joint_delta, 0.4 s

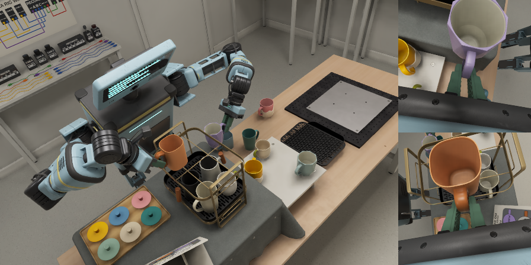R joints 136 39 -75 84 -52 93 -33, 479 -132 546, -1 56 -83, 100 2 0, 17. L joints 128 85 -98 131 -58 70 -48, 342 265 305, 0 -58 -82, -100 1 0, 12. Torso joints 446. Base. Camera 1085 -347 1237, -61 39 -69, 66 74 -16

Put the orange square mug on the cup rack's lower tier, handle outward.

R462652519598513529452483 L517422534426532523527488 B500500500
